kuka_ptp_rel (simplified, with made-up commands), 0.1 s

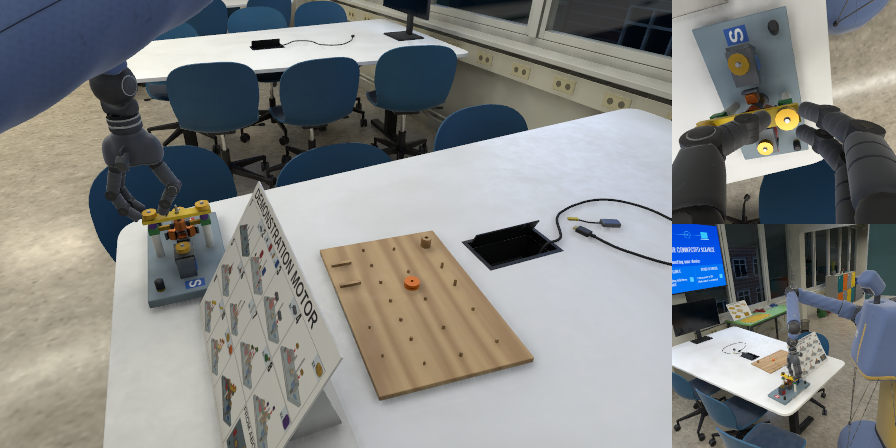R joints 112 15 -114 117 -65 10 65, 616 45 150, 1 0 -100, -57 82 0, 31, tips 0 -27 176, 15 26 178, -15 26 178. Torso joints 621. Base. Camera 123 -710 650, 71 42 -56, 51 -86 -1

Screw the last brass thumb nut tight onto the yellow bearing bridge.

PTP_REL {A1 0.38, A2 0.05, A3 -0.54, A4 0.14, A5 0.93, A6 -0.08, A7 -9.63}
